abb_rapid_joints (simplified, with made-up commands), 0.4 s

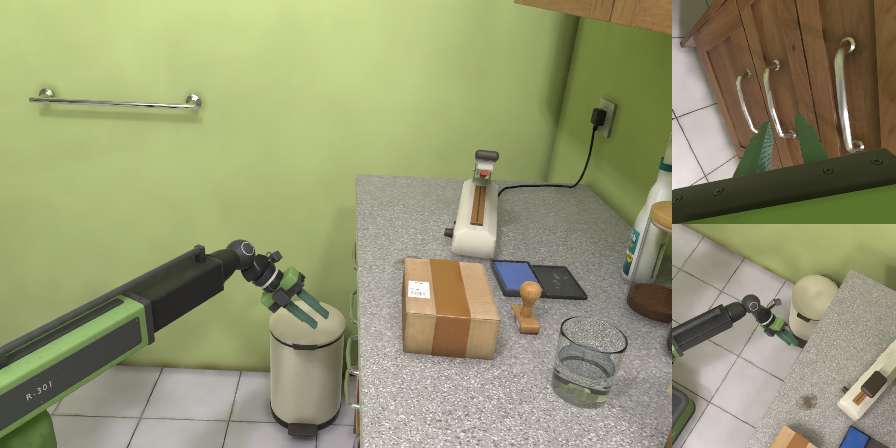R joints -60 190 -44 -68 -21, 598 615 140, 75 0 -66, 66 0 75, 30. Torso joints 283. Camera 639 -584 940, -1 91 -41, 100 2 4
MoveAbsJ [-59.8,190.1,-44.2,-67.8,-21.1], v10, fine, tool0;
g_MoveTo 30.3;
Set_torso [283.1];

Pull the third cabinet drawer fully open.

MoveAbsJ [-60.0,189.0,-44.9,-67.6,-20.8], v150, fine, tool0;
Set_torso [235.2];
